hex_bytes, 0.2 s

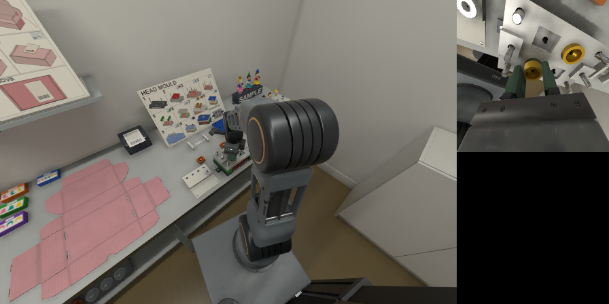R 22 524 439, 0 100 1, 28 -1 96, 31. Base. Head -27 49. Camera 611, 0 76 65, 100 0 0

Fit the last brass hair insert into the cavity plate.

801805813800800800FFF800800800800800
